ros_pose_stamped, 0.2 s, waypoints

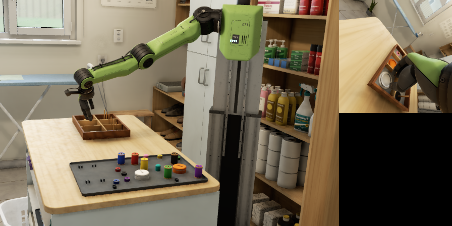R 340 -619 101, -17 24 -96, -82 -57 0, 23, tips 15 28 125, 24 66 126, 7 66 125, -10 40 66. Base. Camera 2012 105 574, -95 -20 -24, -22 97 5
pose: {position: {x: 0.3401, y: -0.6190, z: 0.1011}, orientation: {x: -0.877, y: 0.458, z: 0.131, w: 0.068}}
gripper: {position: 0.0230}
thumb: {thumb_x: 0.0152, thumb_y: 0.0281, thumb_z: 0.1246}
index: {index_x: 0.0236, index_y: 0.0660, index_z: 0.1257}
middle: {middle_x: 0.0068, middle_y: 0.0662, middle_z: 0.1251}
ring: {ring_x: -0.0098, ring_y: 0.0400, ring_z: 0.0663}
base: {forward: 0.0000, left: 0.0000, turn_left: 0.000}

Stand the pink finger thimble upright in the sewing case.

pose: {position: {x: 0.3697, y: -0.6243, z: 0.1006}, orientation: {x: -0.925, y: 0.359, z: 0.108, w: 0.057}}
gripper: {position: 0.0318}
thumb: {thumb_x: 0.0152, thumb_y: 0.0234, thumb_z: 0.1246}
index: {index_x: 0.0236, index_y: 0.0708, index_z: 0.1257}
middle: {middle_x: 0.0068, middle_y: 0.0700, middle_z: 0.1252}
ring: {ring_x: -0.0097, ring_y: 0.0400, ring_z: 0.0664}
base: {forward: -0.0001, left: 0.0000, turn_left: 0.001}
